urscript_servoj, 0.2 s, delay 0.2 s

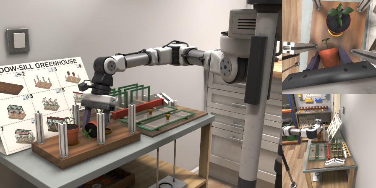R joints 27 90 -93 114 97 -67 -21, 603 308 59, -11 36 -93, 96 29 0, 56. Torso joints 604. Base. Camera -202 957 446, 65 -72 -25, -74 -67 1
servoj([0.4659, 1.5683, -1.6172, 1.9958, 1.6855, -1.1651, -0.3638])
rq_move(124)
set_torso([0.604])
set_base([0.000, 0.000, 0.0000])

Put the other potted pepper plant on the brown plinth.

servoj([0.4672, 1.5733, -1.6056, 1.9974, 1.6943, -1.1728, -0.3628])
rq_move(148)
set_base([0.000, 0.000, -0.0002])
